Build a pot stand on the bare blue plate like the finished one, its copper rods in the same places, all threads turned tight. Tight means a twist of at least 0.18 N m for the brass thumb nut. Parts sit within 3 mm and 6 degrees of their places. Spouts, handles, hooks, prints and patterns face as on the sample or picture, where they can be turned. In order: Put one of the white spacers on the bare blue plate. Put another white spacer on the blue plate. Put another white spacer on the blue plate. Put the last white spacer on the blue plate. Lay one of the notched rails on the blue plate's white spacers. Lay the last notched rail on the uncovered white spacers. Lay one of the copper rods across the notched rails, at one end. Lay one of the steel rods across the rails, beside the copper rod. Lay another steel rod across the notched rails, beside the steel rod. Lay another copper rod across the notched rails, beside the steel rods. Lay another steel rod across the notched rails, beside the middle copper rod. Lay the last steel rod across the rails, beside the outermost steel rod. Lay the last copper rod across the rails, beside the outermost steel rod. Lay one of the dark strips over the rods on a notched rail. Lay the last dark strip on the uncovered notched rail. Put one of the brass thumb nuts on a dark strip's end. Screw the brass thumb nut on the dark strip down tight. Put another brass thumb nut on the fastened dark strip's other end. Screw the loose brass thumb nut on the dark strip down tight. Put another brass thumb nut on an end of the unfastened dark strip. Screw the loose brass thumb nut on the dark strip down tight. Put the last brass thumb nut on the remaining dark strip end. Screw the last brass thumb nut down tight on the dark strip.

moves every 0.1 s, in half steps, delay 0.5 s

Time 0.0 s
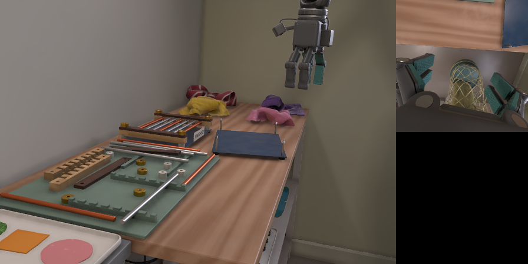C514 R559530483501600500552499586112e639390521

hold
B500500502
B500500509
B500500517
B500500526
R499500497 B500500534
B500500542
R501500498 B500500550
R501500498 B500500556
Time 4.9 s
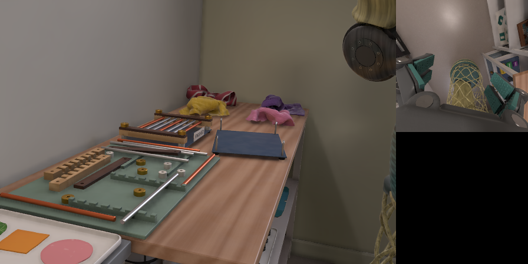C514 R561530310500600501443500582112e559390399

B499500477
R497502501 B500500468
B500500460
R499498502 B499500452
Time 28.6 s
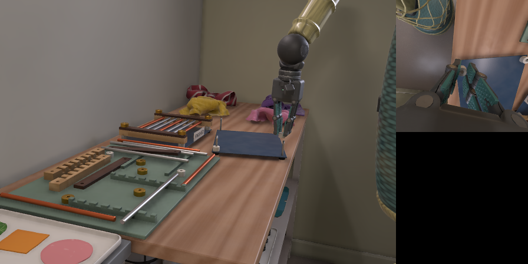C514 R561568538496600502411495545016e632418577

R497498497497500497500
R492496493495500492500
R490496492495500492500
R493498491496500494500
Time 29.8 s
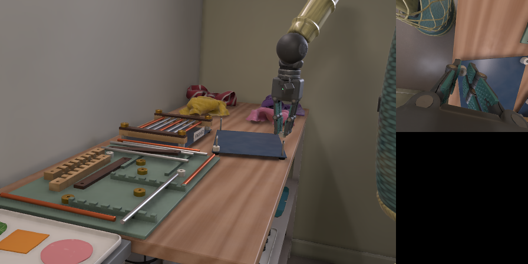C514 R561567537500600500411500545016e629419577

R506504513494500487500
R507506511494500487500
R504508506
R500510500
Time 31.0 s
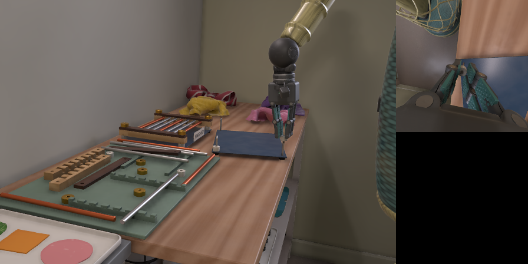C514 R562571539509599496411510545016e626423580

R503502499506500513500
R503500497504500508500
R501500498503500503500
hold
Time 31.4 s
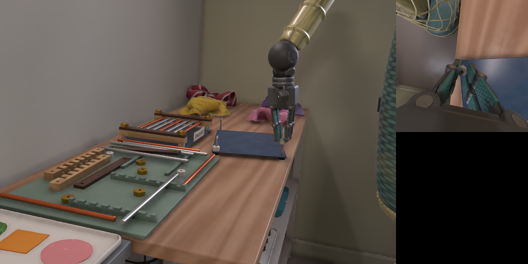C514 R562573539509600496411510545016e625424580

hold
hold
R503510499
R501520498
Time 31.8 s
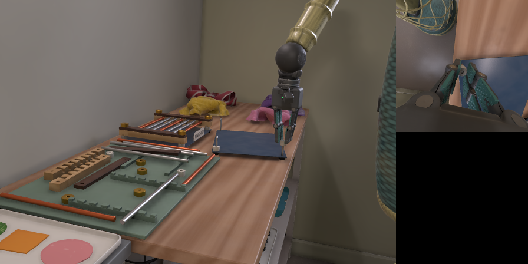C514 R563574539500600499411501545016e625422578

R500530500
R500534500
R501526498e479518509
R501514498501500503500
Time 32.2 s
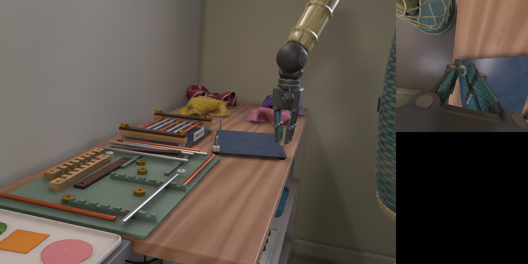C514 R563574539500600500411500545016e624422578

R500506500
R500504500
hold
hold
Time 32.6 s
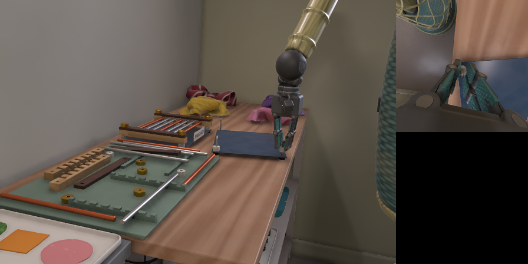C514 R563581539501600500411501545016e619425580

R501500498500500500516
hold
hold
hold
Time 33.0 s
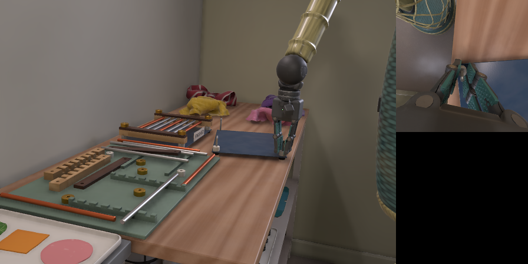C514 R563582539499600500411499545016e618426580

R500498500
R500484500
R498468499
R499450497e541474488
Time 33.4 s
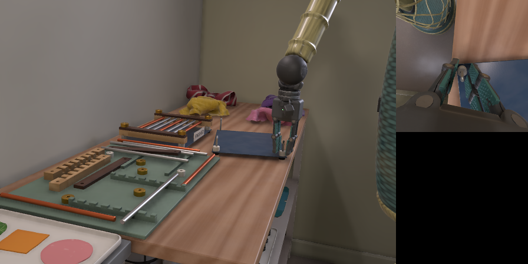C514 R563582539499600500411499545032e618426580

R496440494e548472486
R477444483
R450458468499498497514
R424474452499494497500
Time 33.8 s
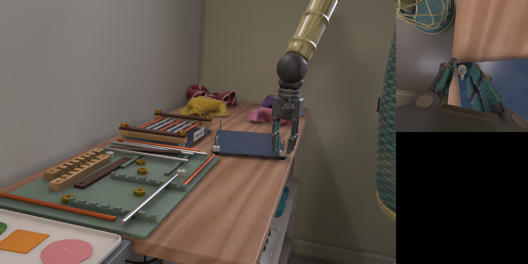C514 R563579539499600500411499545032e621423579

R409488440500494500500e402494470
R402496436500494500500e392502468
R401500433499492502500e393508466
R401502433499492502500e396512465
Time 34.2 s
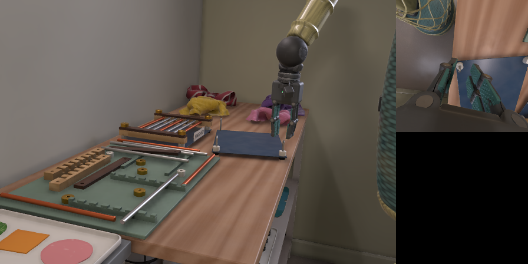C514 R558567535500600500410500544032e624418575

R399500432499494502500e401514463
R399500432499494502500e408518461
R400502435499492502500
R400502435499492502500
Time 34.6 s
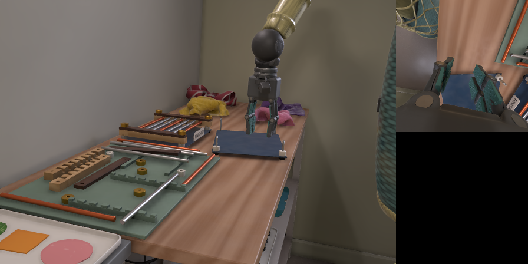C514 R540566523501600500409500540046e607417569

R399500434497494501500
R402506436499494502500e422532462
R409512440499494502500
R429524454499494502500
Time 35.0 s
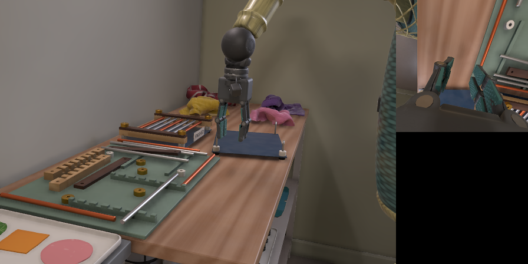C514 R516566507501600501406500535046e580420558

R452530469
R476528485
R491520496
R497510501
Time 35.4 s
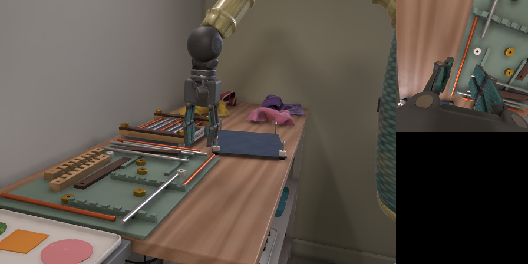C514 R495567492501600500405501530046e562427548

R502504501
R502502501
hold
hold
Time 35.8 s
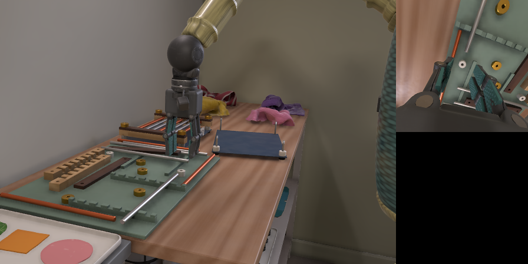C514 R488573488500600500404500528046e554431544

hold
hold
R501512498500502500477
R501526498
R499532497500502500500e482520497
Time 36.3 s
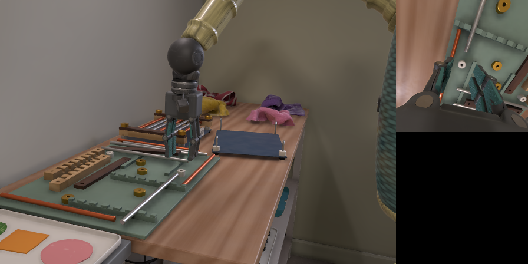C514 R488573488500600500404500529046e554432544

R499530497500502500500
R501526498500502500500
R503522499
R500518500
R500516500
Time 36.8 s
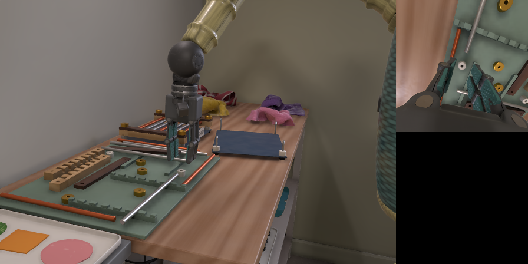C514 R488577488500600500404500530023e552434543

R500510500
R500504500
hold
hold
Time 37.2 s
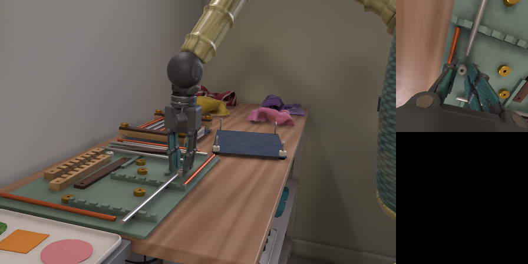C514 R488583488500600500405500531023e549437542

R500500500500500500487
hold
hold
R501500498
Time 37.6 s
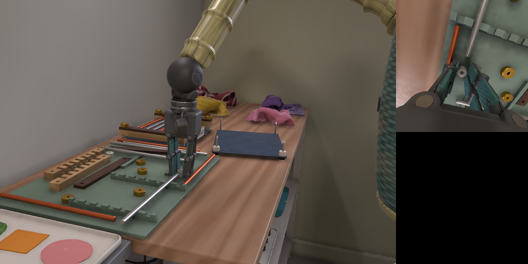C514 R488585488500600500405500531023e548437541

R501496498
R500478500500500500493
R500458500
R501436503e535470515
R505426515500504500500e547466524
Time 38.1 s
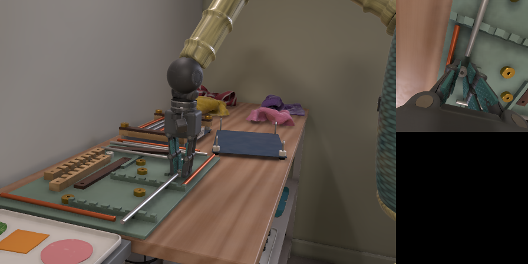C514 R488585488500600500405500531016e548437541

R511434545500512500500e557468536
R518452577501520498500e563474547
R524474601501526498500e565484554
R527490610500530500500
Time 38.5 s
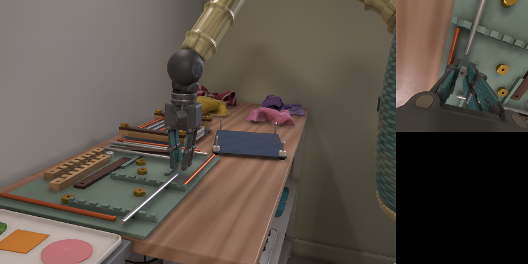C514 R488576488500600500405500531016e553433543

R529498616500530500500
R529500616500530500500e562500551
R529500617501530498500e561504548
R529500617503530499500e559506543
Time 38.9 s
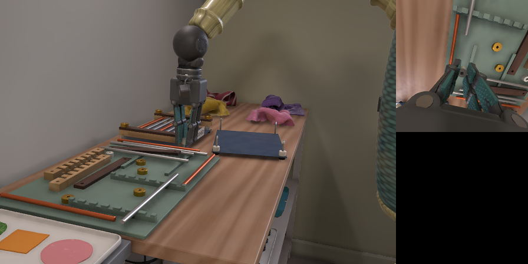C514 R491565500500600500409500541016e563428550

R529500617503532499500
R529498617502532501500
R529498617502530501500e556510538
R529500617501530498500e552514537
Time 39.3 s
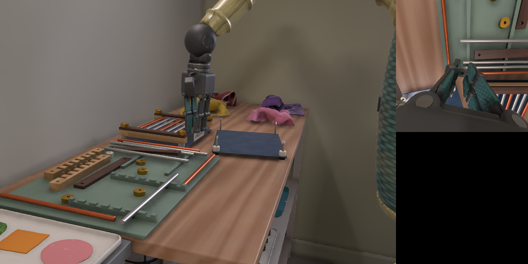C514 R498565529500600499422501563016e580427565

R529500617501530498500e548516533
R528500615502530501500e547514528
R528498615502532501500e543516527
R528498615503532499500e538518525
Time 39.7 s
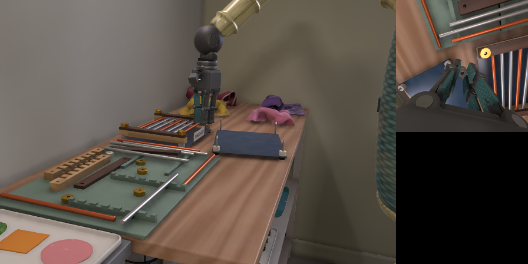C514 R504565555500600500440500580016e594429574

R528500615503530499500
R526504608502528501500
R521508587502522501500
R515510563503516499500
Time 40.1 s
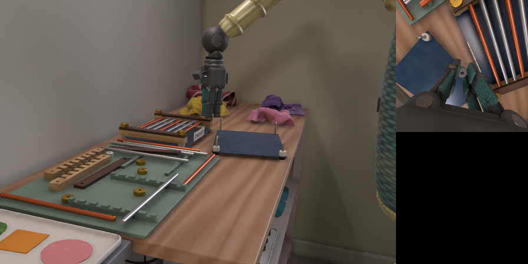C514 R510565581500600499460501592016e605433581

R508510537503510499500
R503510516500506500500e504512508
R500508504e504510508
R502504501
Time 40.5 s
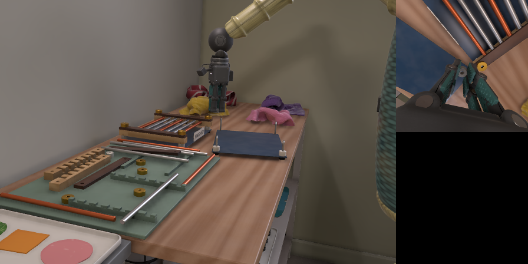C514 R515566605500600499480501598016e611437586

hold
hold
hold
hold
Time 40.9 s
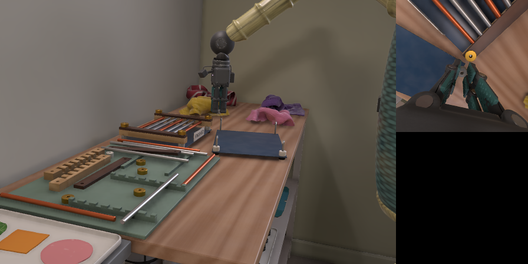C514 R516568610500600500486500599016e611440588

R503502497506500500500
R508504495510500502500
R512502492514500503500
R515504493515500501500
R508508495
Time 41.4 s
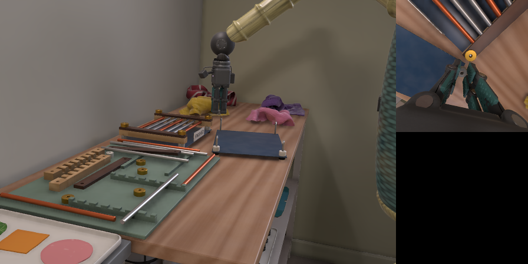C514 R516568610500600500485500599016e611440588

R503512497503500499500
R500514500
R500514500
R499512497
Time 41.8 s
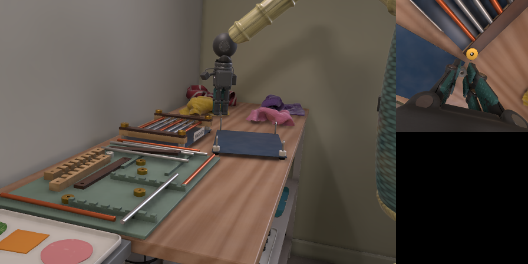C514 R518569609498600508485492599016e610434584

R500512496
R501510498
R503506499
R502504501492500499500
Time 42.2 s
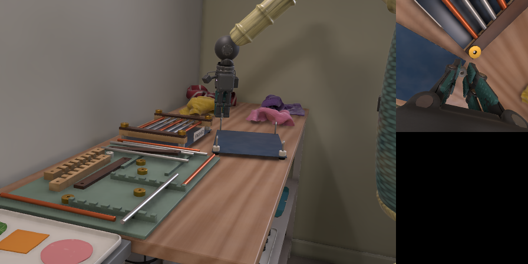C514 R519572609499599510486490598016e608435584

R499504502485500499500
R499504502487500500500
R499502502492500499500
R498498499496500500500
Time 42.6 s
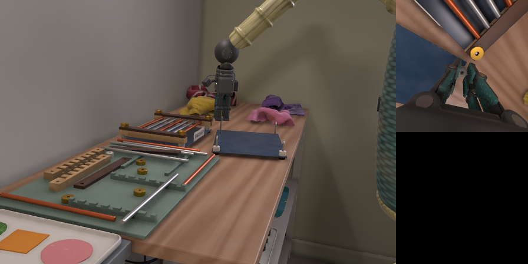C514 R519575609499599510485490598016e607436584

R498498499498500499500
hold
R500500500500500500500
hold
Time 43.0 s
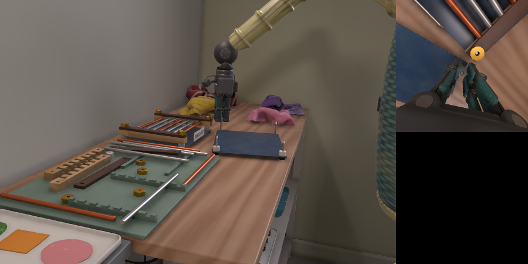C514 R519576610500600502485498599016e610441588

hold
R501508498e502510505
R501520498
R500530500
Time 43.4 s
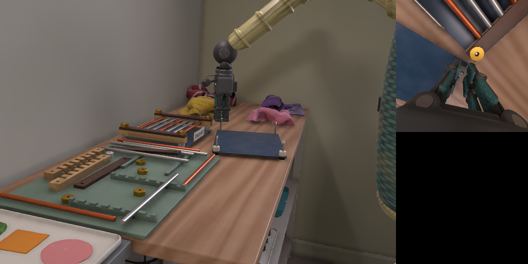C514 R519576610500600500485500599016e610442589

R498532499
R499526497
R501514498
R500506500
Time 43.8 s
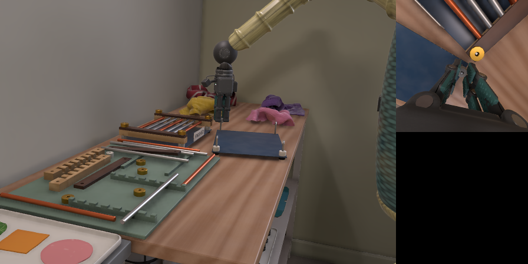C514 R519577610500600500485500599016e610444589

hold
hold
hold
hold
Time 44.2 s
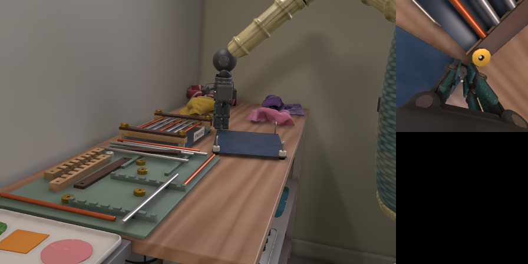C514 R519584610500600500485500599016e607446590

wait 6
R500500500500500500516
hold
hold
R499498497
R499494497
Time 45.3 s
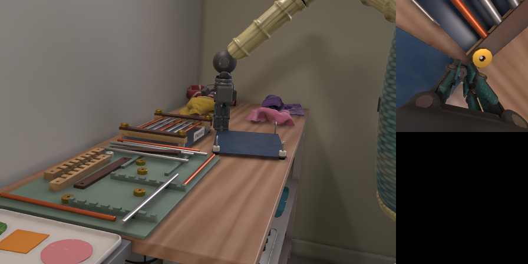C514 R519584610500600500485500599016e607446590

R499482497
R501468498
R501450498
R496440492
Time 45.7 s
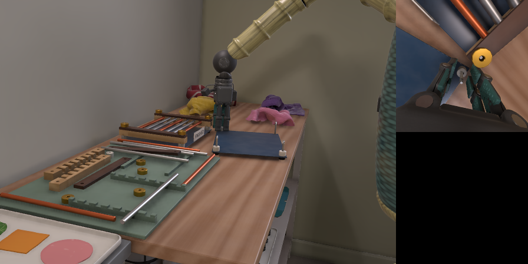C514 R519584610500600500485500599032e607446590

R479438475500504500500e506470485
R461446456500508500514
R439466435500510500500
R425484416501512498500
